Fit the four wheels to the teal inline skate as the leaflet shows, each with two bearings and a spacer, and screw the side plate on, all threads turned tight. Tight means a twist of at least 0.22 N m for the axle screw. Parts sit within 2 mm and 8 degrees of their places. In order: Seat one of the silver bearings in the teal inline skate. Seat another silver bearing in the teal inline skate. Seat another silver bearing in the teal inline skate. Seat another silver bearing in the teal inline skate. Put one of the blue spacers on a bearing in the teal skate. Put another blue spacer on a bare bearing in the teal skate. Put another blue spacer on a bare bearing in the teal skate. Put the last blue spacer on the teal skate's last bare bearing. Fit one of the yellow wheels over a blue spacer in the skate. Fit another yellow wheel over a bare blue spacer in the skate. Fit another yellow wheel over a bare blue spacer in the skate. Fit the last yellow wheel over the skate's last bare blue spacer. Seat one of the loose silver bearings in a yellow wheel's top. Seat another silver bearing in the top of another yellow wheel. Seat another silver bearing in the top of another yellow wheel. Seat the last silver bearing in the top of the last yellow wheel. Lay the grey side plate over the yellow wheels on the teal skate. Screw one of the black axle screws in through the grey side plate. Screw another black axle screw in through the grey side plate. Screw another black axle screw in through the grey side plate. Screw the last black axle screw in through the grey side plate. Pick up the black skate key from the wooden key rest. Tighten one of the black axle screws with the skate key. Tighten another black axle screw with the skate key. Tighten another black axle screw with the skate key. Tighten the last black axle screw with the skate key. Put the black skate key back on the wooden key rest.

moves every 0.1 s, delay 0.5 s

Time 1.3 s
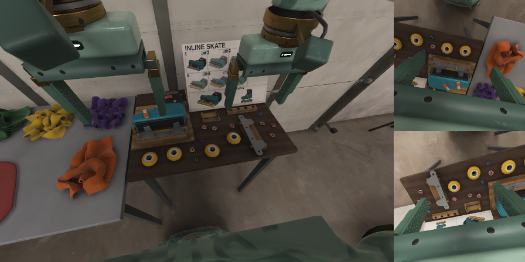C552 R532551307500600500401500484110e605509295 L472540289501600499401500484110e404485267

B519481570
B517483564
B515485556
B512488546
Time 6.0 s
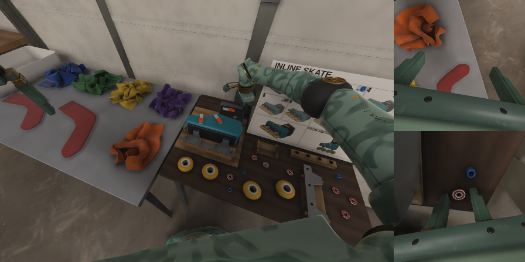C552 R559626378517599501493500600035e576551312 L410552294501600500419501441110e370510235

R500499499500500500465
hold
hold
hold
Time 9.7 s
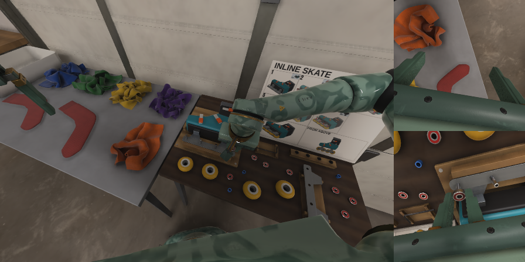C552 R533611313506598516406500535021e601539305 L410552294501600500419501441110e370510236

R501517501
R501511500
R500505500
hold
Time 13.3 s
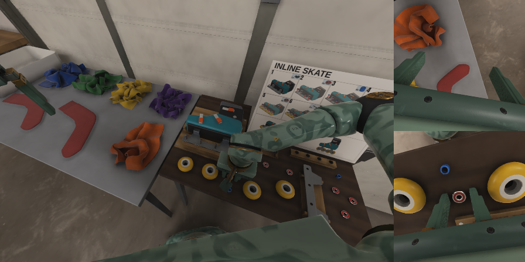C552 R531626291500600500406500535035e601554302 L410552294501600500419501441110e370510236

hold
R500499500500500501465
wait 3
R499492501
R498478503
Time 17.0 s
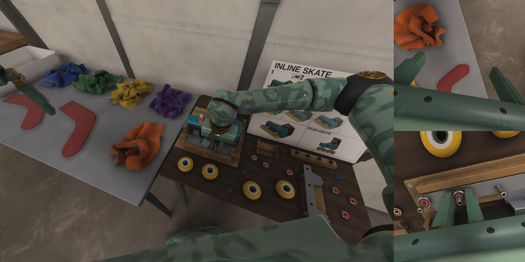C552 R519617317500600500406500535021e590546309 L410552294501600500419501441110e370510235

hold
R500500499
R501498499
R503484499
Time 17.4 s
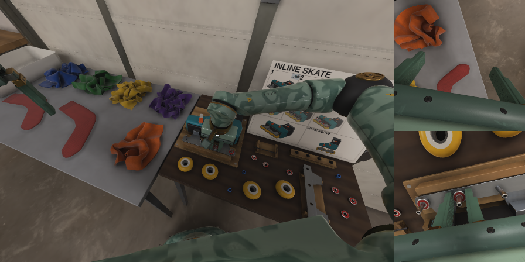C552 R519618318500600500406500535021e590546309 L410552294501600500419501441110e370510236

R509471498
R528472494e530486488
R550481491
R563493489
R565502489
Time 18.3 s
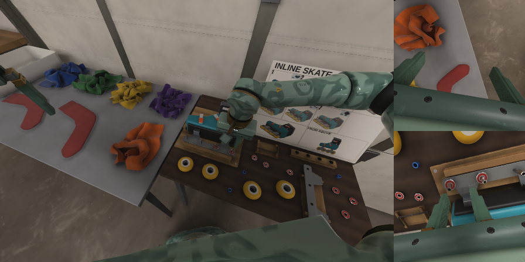C552 R534607315499600501406499535035e602541304 L410552294501600500419501441110e370510235

R503519499
hold
R501500499
hold
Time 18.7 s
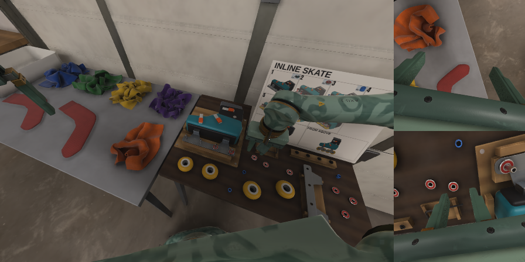C552 R557615311499600500406499535035e622541287 L410552294501600500419501441110e369510236

R500501500
R499505500
R499509499
R500510499
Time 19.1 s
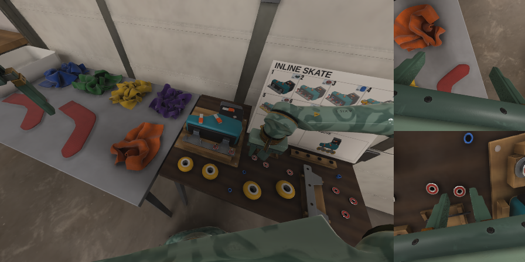C552 R558622311500600500406500535035e623544285 L410552294501600500419501441110e370510235

R500508500
R500505500
hold
hold
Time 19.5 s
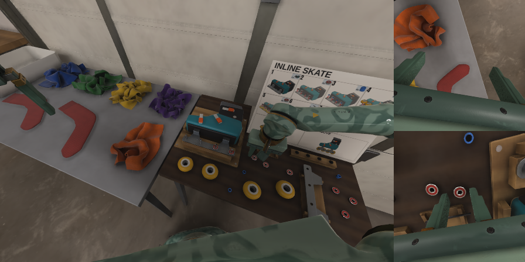C552 R558623311500600500406500535035e623544285 L410552294501600500419501441110e370510235

hold
R500499500500500500465
hold
hold
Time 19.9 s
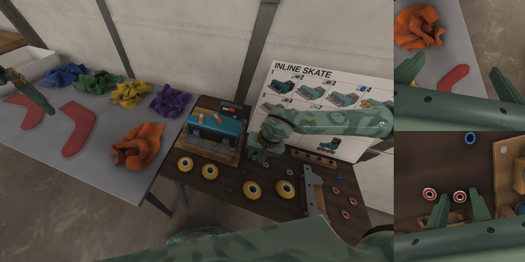C552 R558626311500600500406500535035e622546286 L410552294501600500419501441110e370509235

hold
R500491499
R500475499
R491462502
R476455505
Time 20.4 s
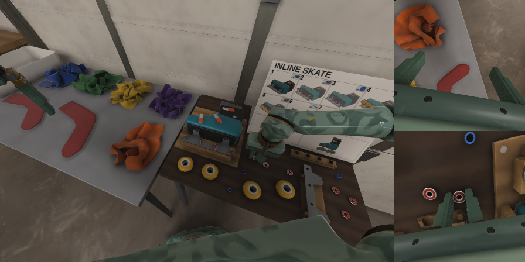C552 R558626311500600500406500535021e622546286 L410552294501600500419501441110e370509235

R459462509
R445479513
R437492515
R434496515
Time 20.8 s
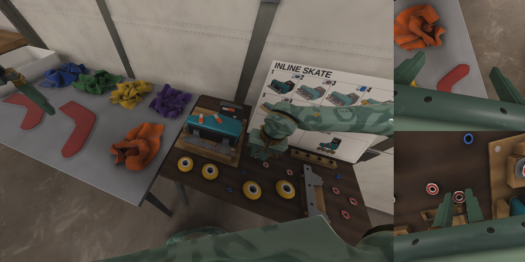C552 R558620311500600501406499535021e623544285 L410552294501600500419501441110e370510235

R434496514
R434497514
R445501512
R462508508
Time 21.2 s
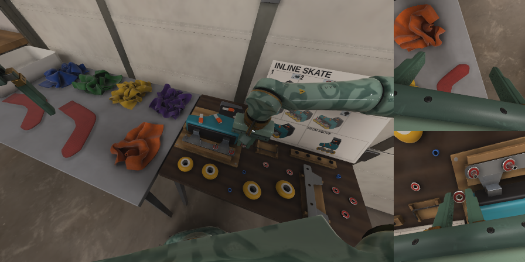C552 R539607315501600500406501535021e612540297 L410552294501600500419500441110e370509236

R479510505
hold
R499502500
hold
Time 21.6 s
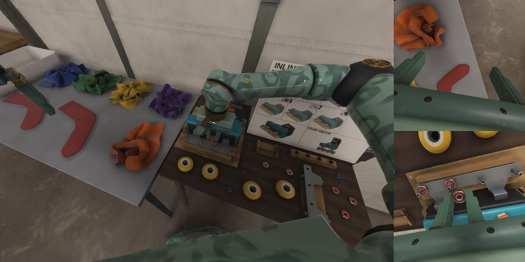C552 R512606321501600499406501534021e586541311 L410552294501600500419500441110e370509235

hold
R500502500
R500505500500501500500
R500507499
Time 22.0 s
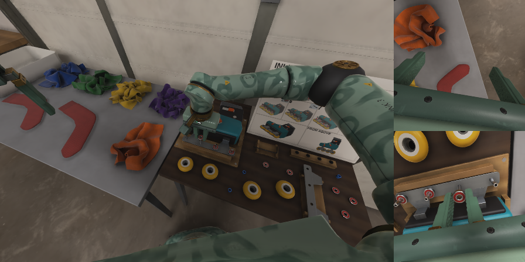C552 R504609323500600500406500535021e576543314 L410552294501600500419501441110e370509235

R500507499
hold
hold
hold
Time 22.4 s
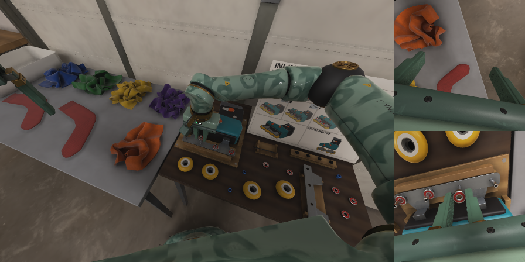C552 R504610323500600500406500535021e576543314 L410552294501600500419501441110e370510235

R501508500
R501516500
R500516500
R500510500
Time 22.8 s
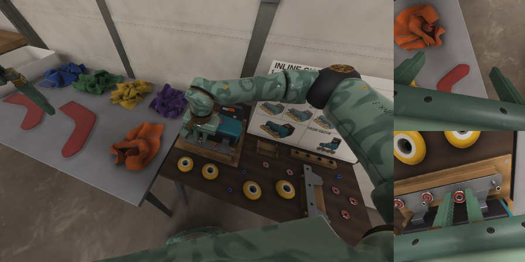C552 R504612323500600500406500535021e576545314 L410552294501600500419501441110e370510235

hold
R500501499
hold
hold
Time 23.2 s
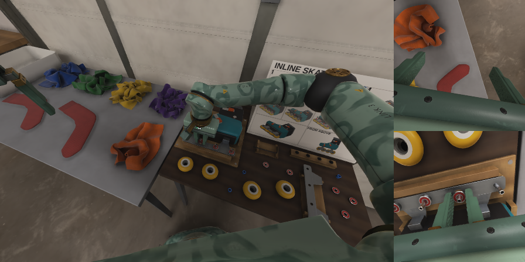C552 R504616323500600500406500535021e575547313 L410552294501600500419501441110e370510235

R500501499500500500514
hold
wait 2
R501492499
R504478499
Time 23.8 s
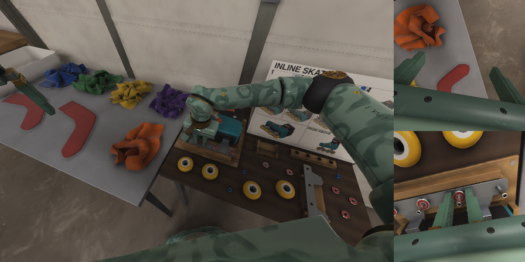C552 R504618323500600500407500536021e575548313 L410552294501600500419501441110e370510235

R516470495
R537474488
R554485483
R562495480
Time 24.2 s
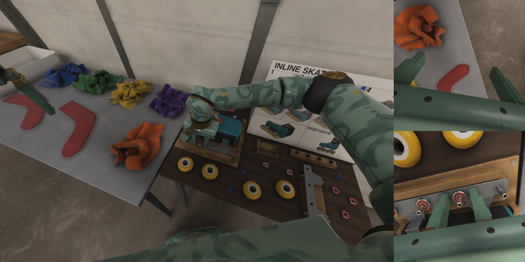C552 R504618323500600500407500536035e575548313 L410552294501600500419501441110e370510235

R563500479
R563502479
R564503479
R564502479
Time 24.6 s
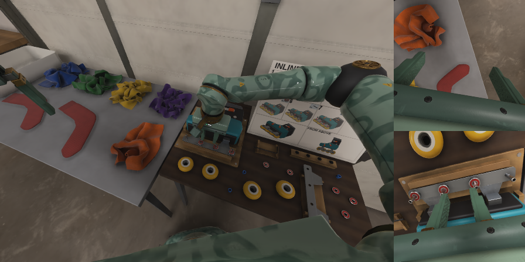C552 R515607320500600501406499535035e584542312 L410552294501600500419501441110e370510235

R561509480
R553521482
R539531487
R520532493
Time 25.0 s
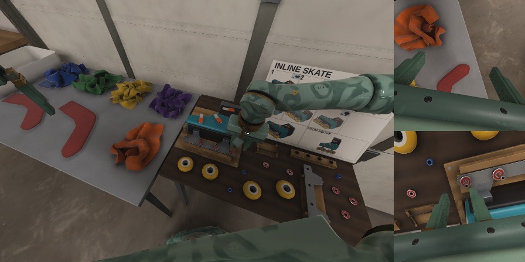C552 R541607312499600501406499535035e609539299 L410552294501600500419501441110e370510235

R506524498
R501512500
hold
hold
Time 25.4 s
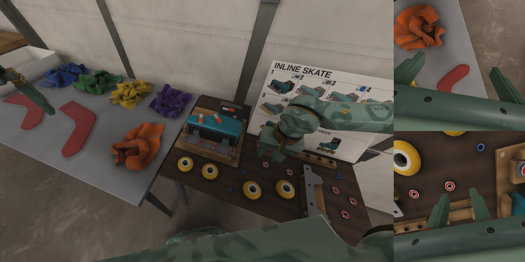C552 R564613304499600500407499535035e628539278 L410552294501600500419501441110e369510236

hold
R500504500
R500509500
R500510500
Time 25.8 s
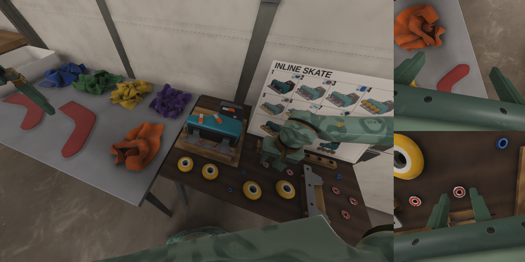C552 R567622303500600500407500536035e630542275 L410552294501600500419501441110e370510235

R500509499
R500505499
hold
hold
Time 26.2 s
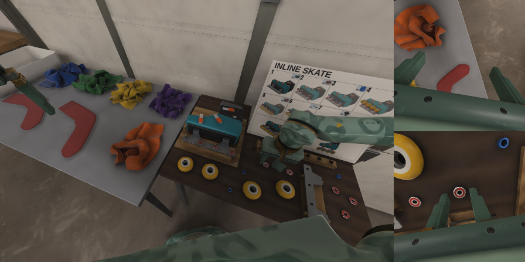C552 R567623303500600500407500536035e630542275 L410552294501600500419501441110e370510235

R500500500500500500465
hold
hold
hold
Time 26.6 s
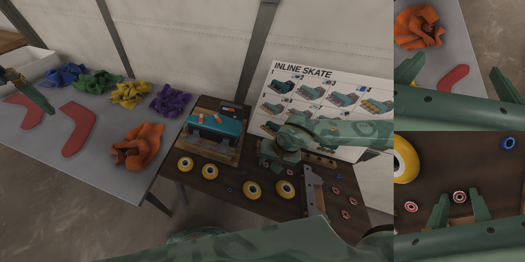C552 R567626303500600500407500536035e629543276 L410552294501600500419501441110e370510235

R500496499
R500483499
R497469501
R485458505
R470457509
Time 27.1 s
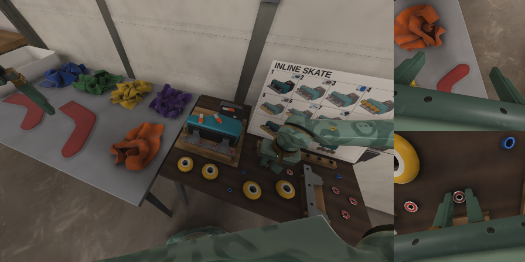C552 R567626303500600500407500536021e629543276 L410552294501600500419501441110e370509235

R454470515
R443486519
R437496521
R435498520
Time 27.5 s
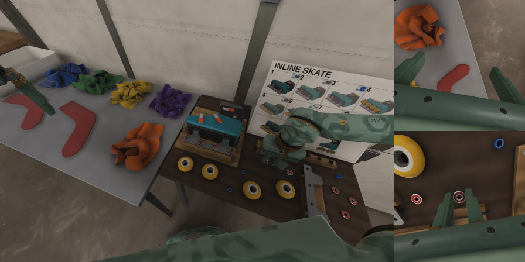C552 R566617304500600501407500536021e630541274 L410552294501600500419501441110e370510236

R435498520
R436497520
R436498520
R437498521
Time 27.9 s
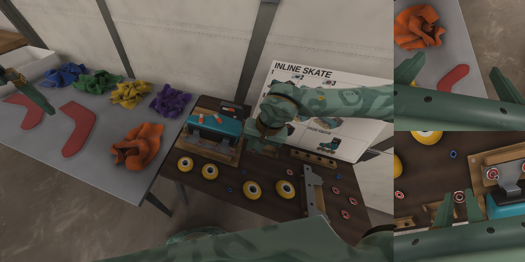C552 R547607310501600500407501536021e619539290 L410552294501600500419500441110e370509235

R437498521
R441498519
R455505514
R472511509
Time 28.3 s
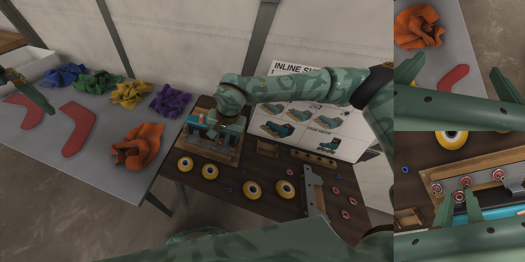C552 R520606318501600499407501536021e594541308 L410552294501600500419500441110e370509235

R488509505
R496503502
hold
hold
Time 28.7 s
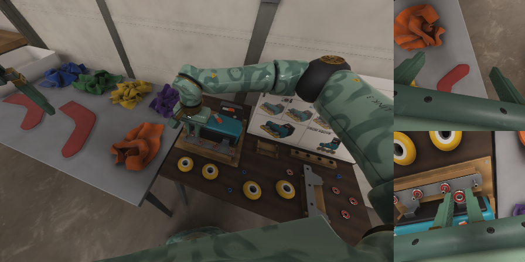C552 R494606326501600499407501536021e568541315 L410552294501600500419500441110e370509235

R501502499
R501504499
R501506499
R500507499
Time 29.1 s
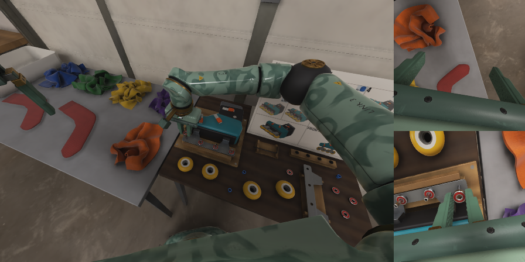C552 R489609328500600500407500535021e560543315 L410552294501600500419501441110e370509235

hold
hold
hold
R500508500
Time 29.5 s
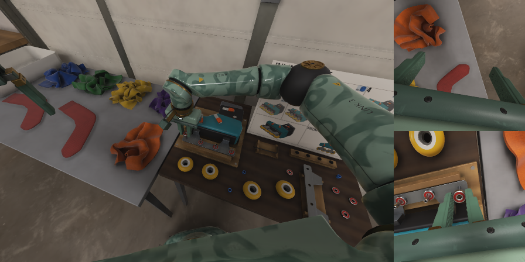C552 R489610328500600500407500536021e560543315 L410552294501600500419501441110e370510235

R500515500
R500516500
R501510500
R501504500
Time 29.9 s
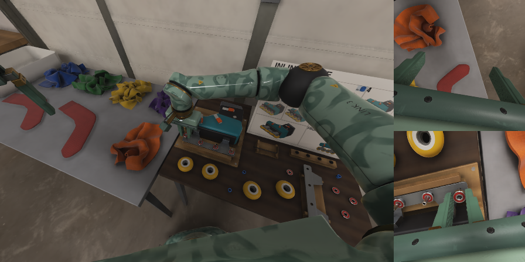C552 R489612328500600500407500536021e560544315 L410552294501600500419501441110e370510235

R500501499
hold
hold
R500501500500500500514
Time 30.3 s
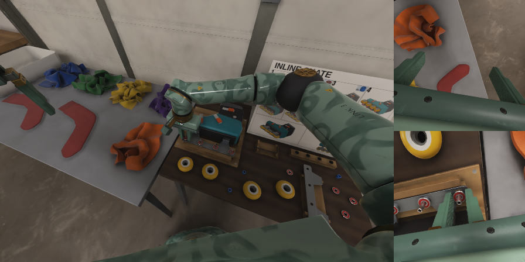C552 R489617328500600500407500536021e560547315 L410552294501600500419501441110e370509235

hold
hold
R500499499
R502490499
R504475498
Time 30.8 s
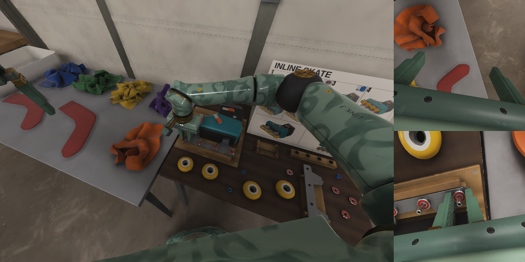C552 R489617328500600500407500536021e560548315 L410552294501600500419501441110e370510235

R518470495
R540477489
R558488485e559494493
R565497483
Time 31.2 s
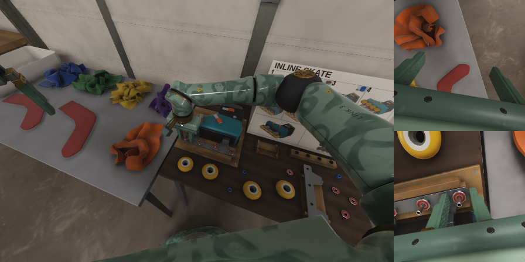C552 R489618328500600500407500536035e560548315 L410552294501600500419501441110e370510235

R567503482
R567504481
R567504481
R567504482
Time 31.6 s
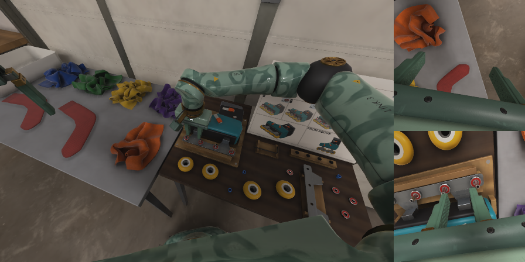C552 R501607325500600501406499535035e569542315 L410552294501600500419501441110e370510235

R567505482
R567504481
R568504481
R567504481
